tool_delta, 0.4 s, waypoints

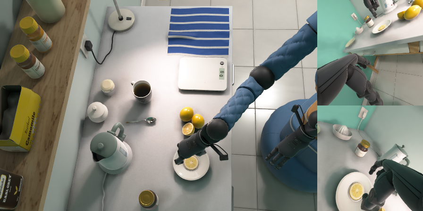R -18 1188 290, 0 100 0, -97 0 -25, 38, tips 17 9 115, 27 84 117, 6 44 75, -13 40 67. L 341 1253 320, 0 100 0, 77 0 64, 96, tips 17 13 122, 29 -106 123, 6 -107 125, -18 -107 121. Camera 1287, -11 91 39, 99 12 0

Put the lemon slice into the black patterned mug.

R500500517500500500501t500499501i500500500m500500500r500500501 L500500518500500500500
